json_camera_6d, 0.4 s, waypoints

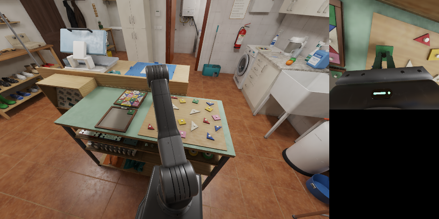R -46 -133 1028, 0 74 67, 99 -10 11, 12. Base. Head 11 42. Camera 666, 0 -74 -67
{"arm": {"position": [-0.046, -0.133, 1.028], "rotation": [-0.145, -0.664, 0.733, 0.989, -0.097, 0.108], "gripper": 0.012}, "base": [0.000, 0.000, 0.000], "head": [0.197, 0.732]}

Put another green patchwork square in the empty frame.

{"arm": {"position": [-0.169, -0.082, 0.962], "rotation": [-0.089, -0.671, 0.736, 0.996, -0.057, 0.069], "gripper": 0.000}, "base": [0.000, 0.000, 0.000], "head": [0.197, 0.732]}
